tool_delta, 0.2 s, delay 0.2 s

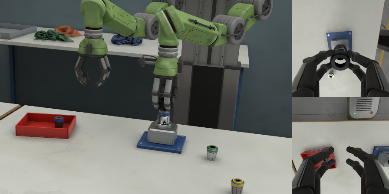R -160 387 1404, 0 100 0, 98 0 -20, 31, tips 18 -23 147, 18 24 147, -18 23 147, -18 -23 147. L 80 407 1262, 0 100 0, 31 0 95, 29, tips 19 22 145, 18 -23 146, -18 -24 146, -18 24 146. Base. Camera 544, 2 30 96, 100 -5 0

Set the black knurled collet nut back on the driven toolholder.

R500500500500500500499i500500500m500501500r500500500 L500499527500500500485t499481493i501527489m501529488r502471488 B500500500
